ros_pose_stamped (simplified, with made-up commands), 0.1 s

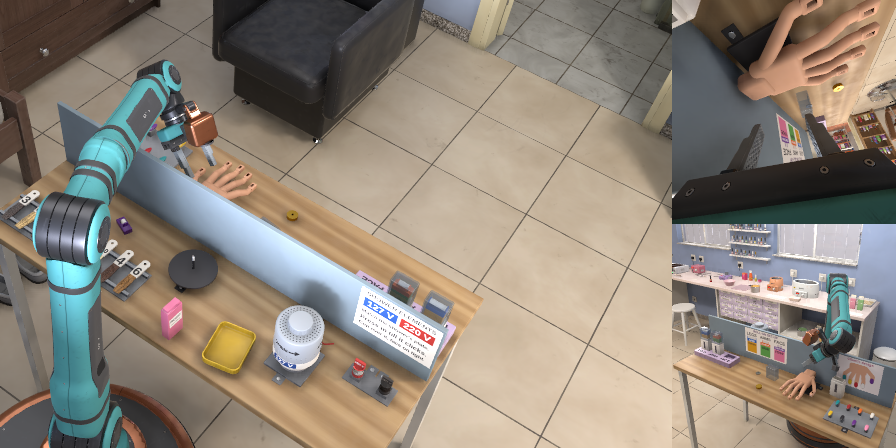R 618 117 154, -14 -67 -73, 98 -22 1, 58. Base. Camera -483 -758 1583, 61 27 -75, 53 -84 13
pose: {position: {x: 0.6181, y: 0.1165, z: 0.1545}, orientation: {x: 0.727, y: 0.581, z: -0.284, w: 0.232}}
gripper: {position: 0.0575}
base: {forward: 0.0000, left: 0.0000, turn_left: 0.000}

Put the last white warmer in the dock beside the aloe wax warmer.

pose: {position: {x: 0.6162, y: 0.1971, z: 0.1448}, orientation: {x: 0.738, y: 0.569, z: -0.288, w: 0.221}}
